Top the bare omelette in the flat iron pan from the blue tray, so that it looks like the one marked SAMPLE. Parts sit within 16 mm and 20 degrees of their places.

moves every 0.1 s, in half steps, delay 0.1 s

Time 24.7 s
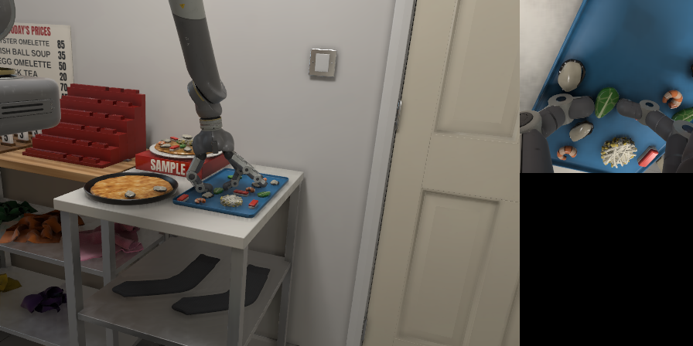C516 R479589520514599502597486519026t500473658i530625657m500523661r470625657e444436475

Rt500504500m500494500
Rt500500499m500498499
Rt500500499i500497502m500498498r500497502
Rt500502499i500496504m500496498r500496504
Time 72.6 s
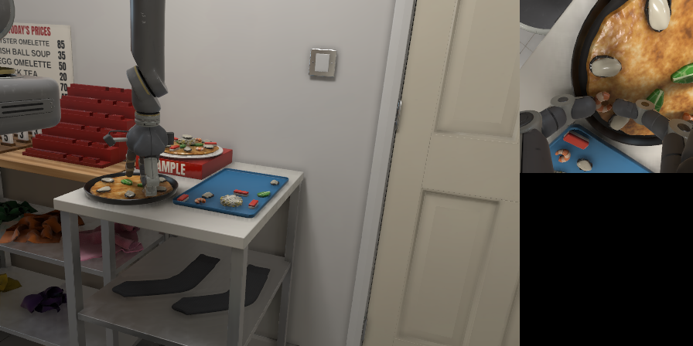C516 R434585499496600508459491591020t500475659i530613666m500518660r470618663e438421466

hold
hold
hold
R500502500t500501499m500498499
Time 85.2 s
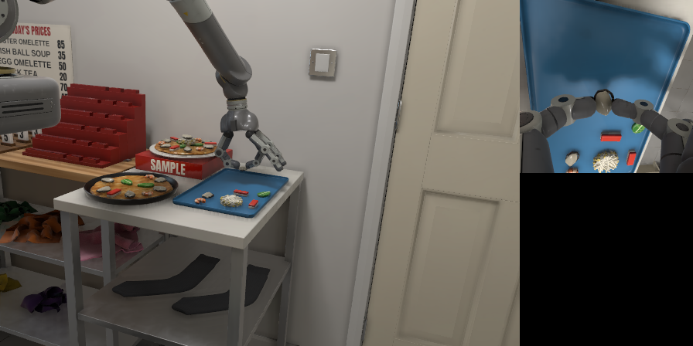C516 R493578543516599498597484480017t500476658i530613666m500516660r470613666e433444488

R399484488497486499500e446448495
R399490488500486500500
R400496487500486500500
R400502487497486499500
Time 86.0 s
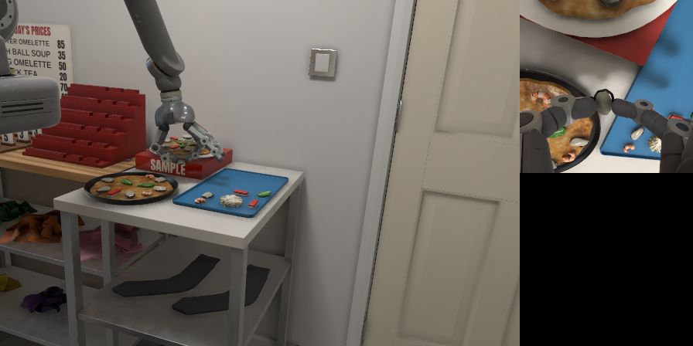C516 R447575538518598501598482502017t500476658i530613666m500516660r470613666e408426487

R401524489499486498500
R411526489497484499500
R421526490500486500500
R444526491500488500500
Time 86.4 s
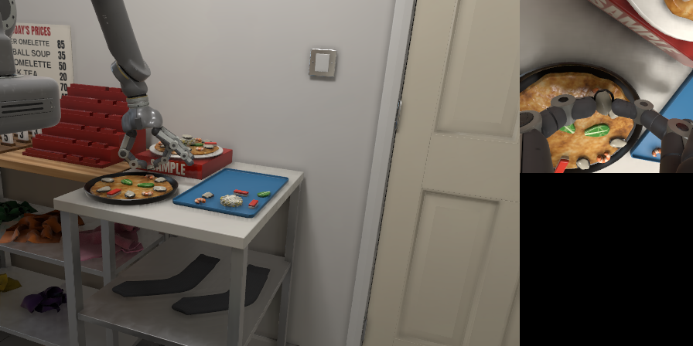C516 R426580535519598502597481514017t500476658i530613666m500516660r470613666e394426489

R465524494500490500500
R483518499
R496512501
hold
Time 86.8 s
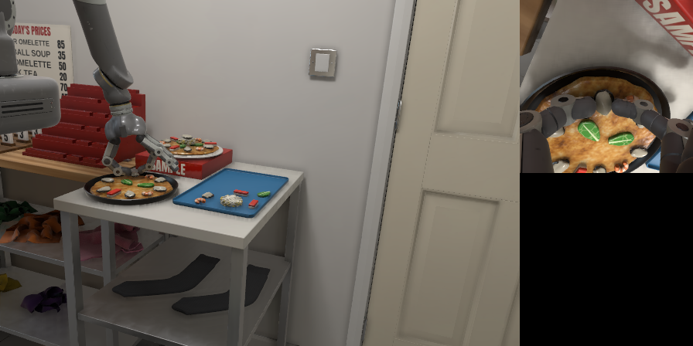C516 R417585534519598504596481520017t500476658i530613666m500516660r470613666e388428491

hold
hold
R500502500t500501500m500498499
R497502499t500500499m500499500
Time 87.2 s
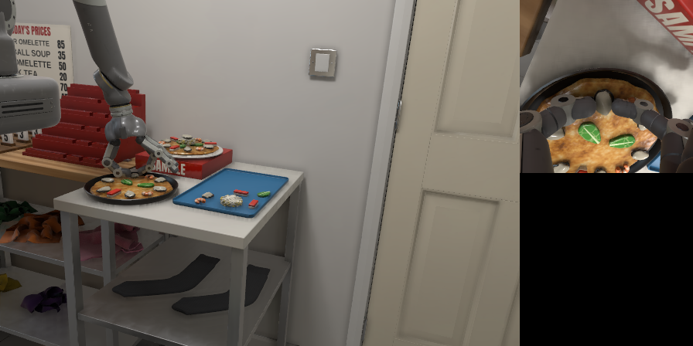C516 R417586534519598504596481520017t500476658i530613666m500516660r470613666e388429492

Rt500498500m500502500
R498498501t500497500m500503500
R500490500t500495500m500505500
R503482501t500489501i500505497m500513500r500505497
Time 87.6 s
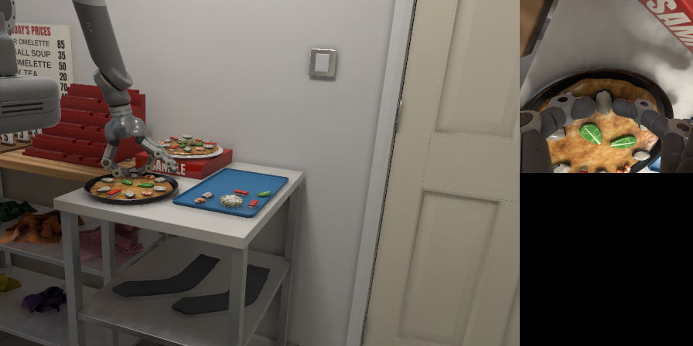C516 R416586534519598504596481520019t500475658i530613666m500517660r470613666e388429492

R515478497500508500500t500493501i500508494r500508494
R530478495500516500500t500496500i500509493r500508494
R552482492498524501500r500507495
R573486487499532503500i500504496r500505496
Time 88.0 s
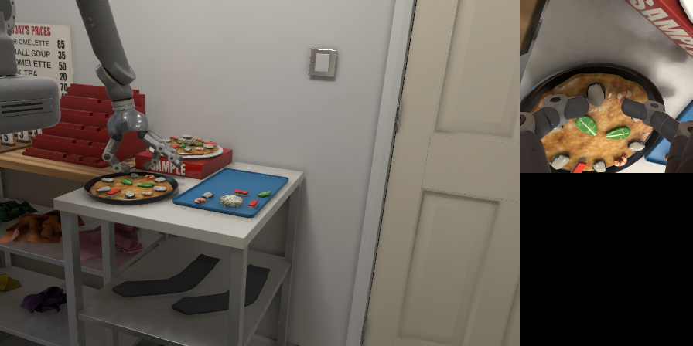C516 R419582534519598503597481516038t500467658i530619662m500528660r470618662e389426490

R591490485501534502500i500503498e563500494
R602494483501532502500e568504494
R606496483499532503500e564510496
R606498483498534501500e563514497
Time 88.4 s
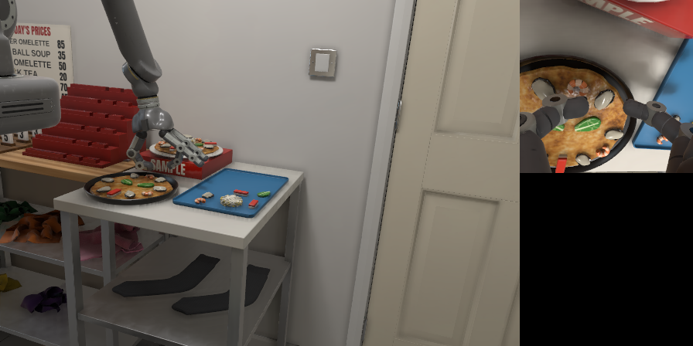C516 R436579531518598499598482493040t500467658i530625657m500530660r470624657e402426488

R604500484500534500500
R604500484501532502500
R606500483501532502500
R606500483500534500500
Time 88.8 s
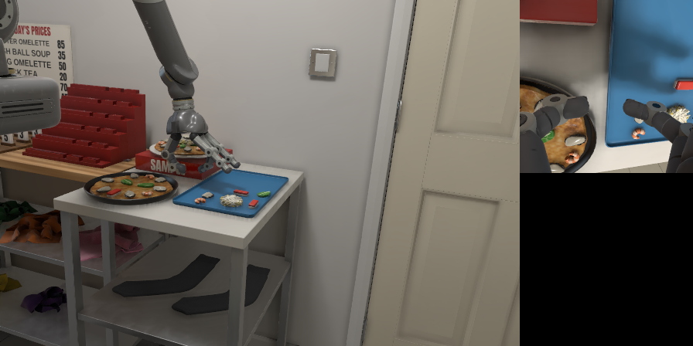C516 R462579526515599494592484465040t500467658i530625657m500530660r470624657e416430487

R606502483502534499500
R604504484502532499500
R605508481501532502500
R603512482501532502500
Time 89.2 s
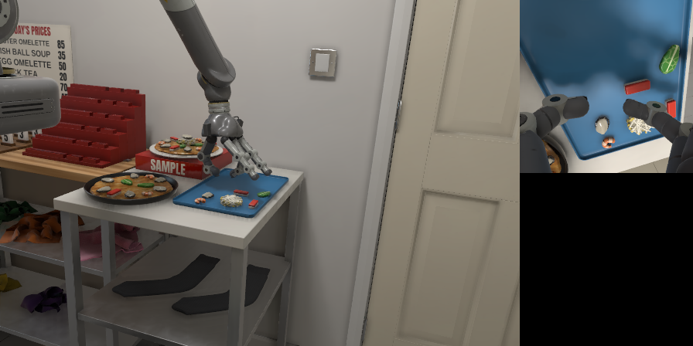C516 R486580523513599491580484442040t500467658i530625657m500530660r470624657e428436487

R594516483502532499500
R579518489502532499500
R557514491502526499500
R539510493502520499500
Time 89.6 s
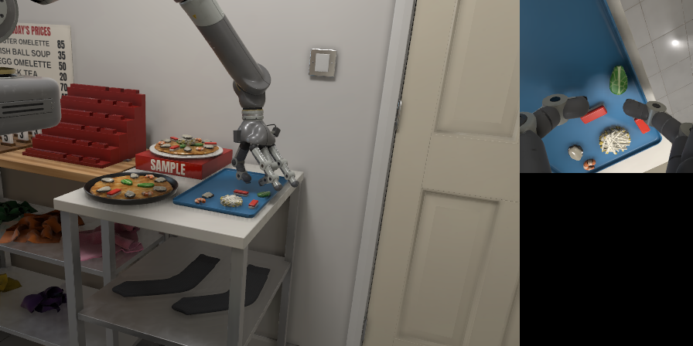C516 R506583519509599489563486424040t500467658i530625657m500530660r470624657e440448486

R517504496
R504500499
hold
R498500501500500500500
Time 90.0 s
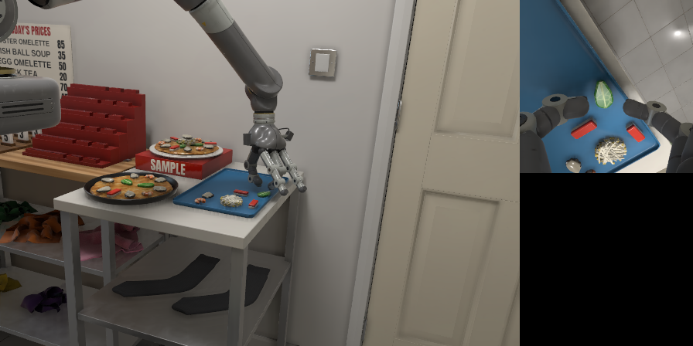C516 R511584518508599489556486418040t500467658i530625657m500530660r470624657e443451485

hold
R500502500t500505500m500495500
R499516498t500506500
R499526498m500495500e512516499
R500524500m500495500
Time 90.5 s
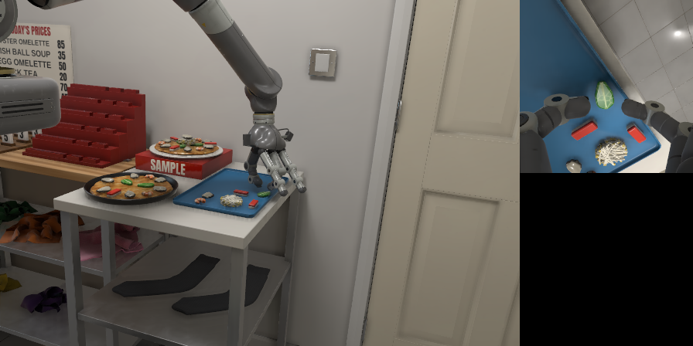C516 R511586518508599489556486418034t500470658i530625657m500527660r470624657e443452486

R501512502t500502500m500495500
Rt500502500m500495500
Rt500503500m500495500
Rt500504500m500495500
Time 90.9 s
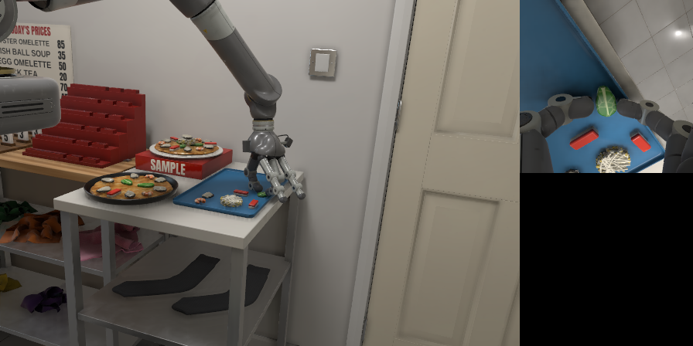C516 R511589518508599488556486418027t500473658i530625657m500523660r470624657e445454486

Rt500504500m500495500
Rt500504500m500495500
Rt500500499m500498499
Ri500497502m500497498r500495504
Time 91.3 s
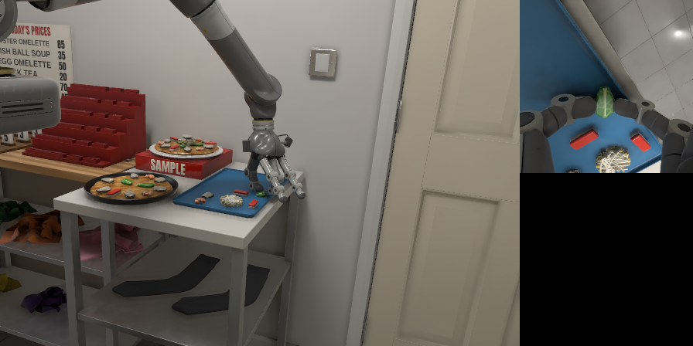C516 R511589518508599489556486418019t500476659i530625657m500518661r470624657e445454486

Rt500500498i500496504r500493506
Rt500503499i500495504m500496498r500493506
Rr500493505
hold
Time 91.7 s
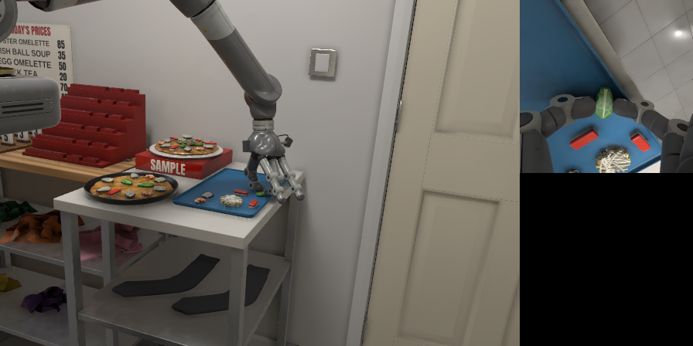C516 R511589518508599489556486418019t500475658i530620662m500517660r470619662e445454486

R500496500t500502499i500496503r500496503
R497490502i500495504
R486484500500496500500
R471478495500490500500
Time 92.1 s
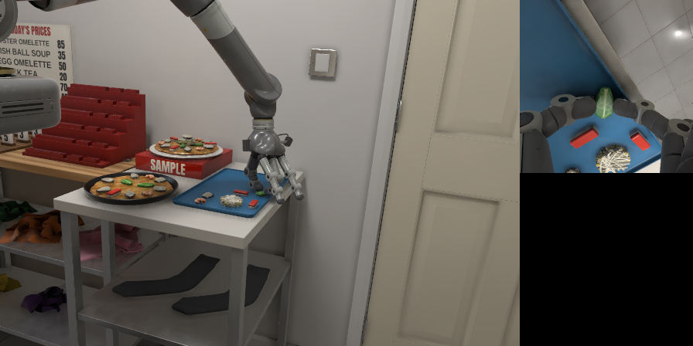C516 R511588518508599489556486418019t500476658i530616664m500518661r470614665e444453486

R448476494500486500500
R428476493500484500500
R411478489500482500500
R402480486498482501500
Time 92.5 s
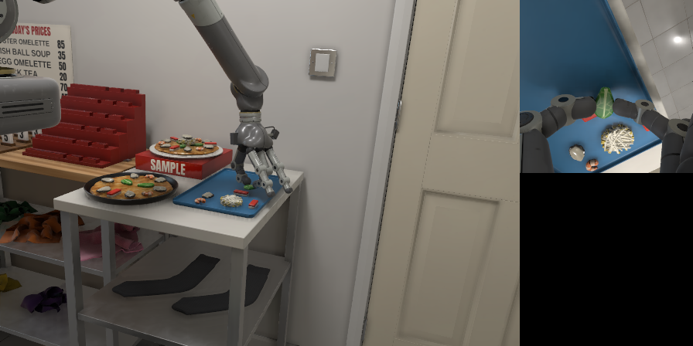C516 R500583517509599490564486424019t500476658i530614666m500518661r470613666e438443485

R399486485498482501500
R397490486498482501500
R397494486498482501500
R397496486498480501500
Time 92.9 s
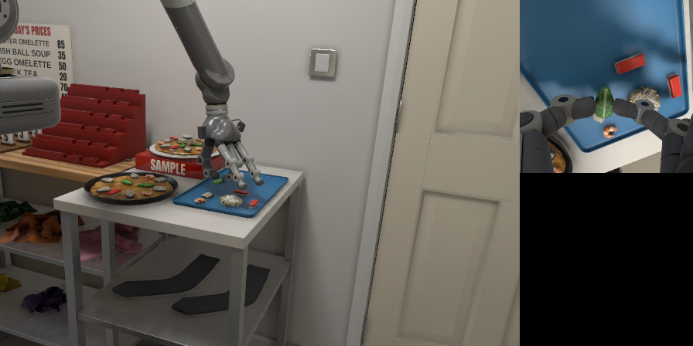C516 R478580514511599491574486434019t500476658i530614666m500518661r470613666e426431484

R397498486500480500500
R400498487500482500500
R400500487498482501500
R400504487498482501500
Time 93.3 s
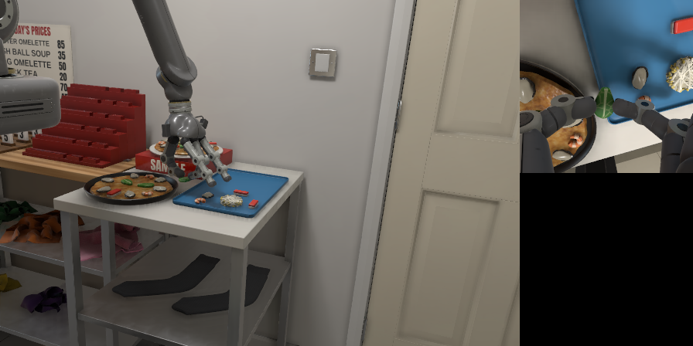C516 R455579511512599493583486446019t500476658i530614666m500518661r470613666e413424484

R397508486498482501500
R399510485499482503500
R409512489501482502500
R424516490500482500500
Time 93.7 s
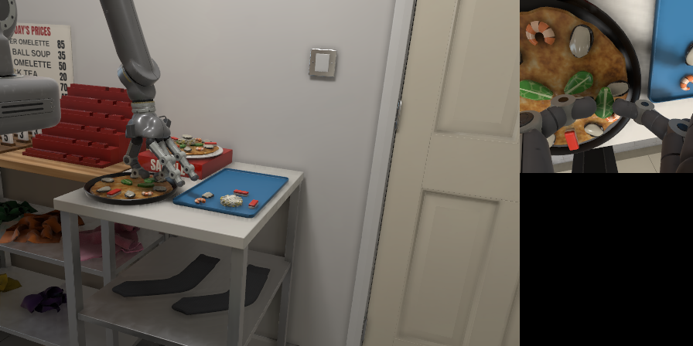C516 R433581508513599494590486459019t500476658i530614666m500518661r470613666e400420484

R444520491498486501500
R462522494500490500500
R483518499500494500500
R496512501
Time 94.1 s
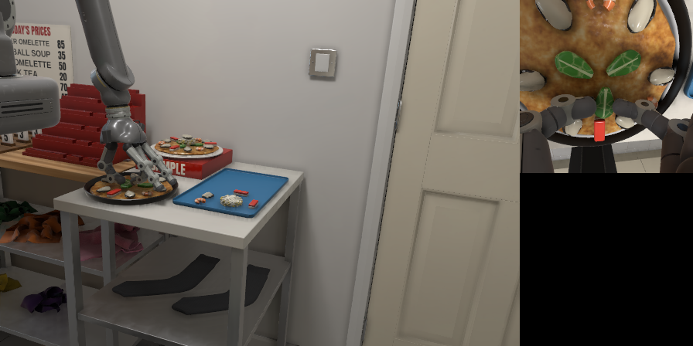C516 R420584506513599495594486468019t500476658i530614666m500518661r470613666e391422486

hold
hold
hold
hold
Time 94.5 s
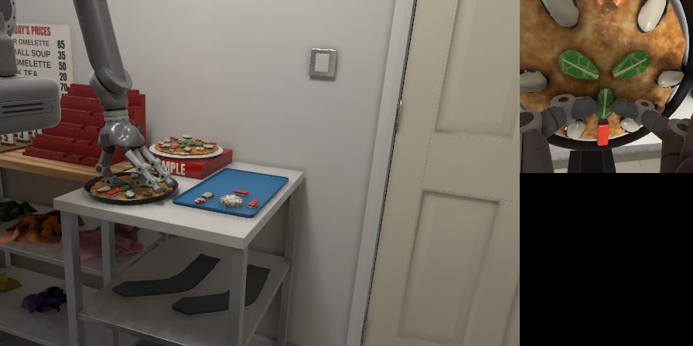C516 R419586506514599495594486470019t500476658i530614666m500518661r470613666e391423488

R500502500t500502500
R498502501t500501500m500499500
Rt500499500m500501500
R498496501t500497500m500502500
R500490500t500496500m500504500
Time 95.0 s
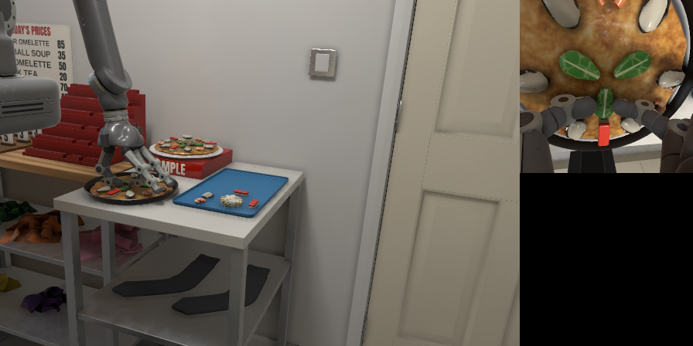C516 R419587506513599495594486470019t500476658i530614666m500518661r470613666e391424488

R502484499t500492500i500503498m500510500r500503498
R511478495500504500500t500493500i500507495m500511500r500507495
R524476493500506500500i500508493r500509493e526480481
R546480489501510502500t500498500i500506494r500507494e546484482
